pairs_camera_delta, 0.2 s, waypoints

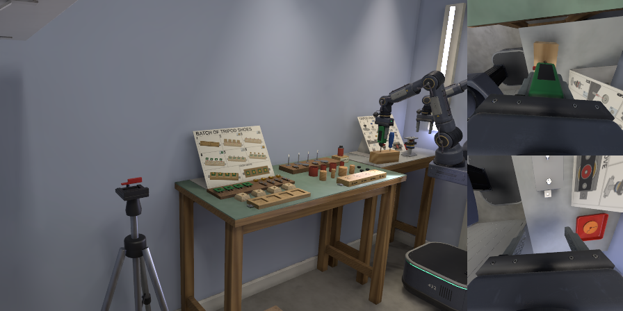R 1365 -174 2512, -2 97 23, -55 -20 81, 80. L 953 -123 2238, -1 97 23, -40 -22 89, 42. Base. Camera 548, 2 -97 -23

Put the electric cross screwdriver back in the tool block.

R: position x=+0 y=+0 z=+0 | L: position x=+0 y=+10 z=+2 rotation rx=+0.1 ry=+0.0 rz=+0.1 grip=-12 | base forward=+0 left=+0 turn_left=+0.0
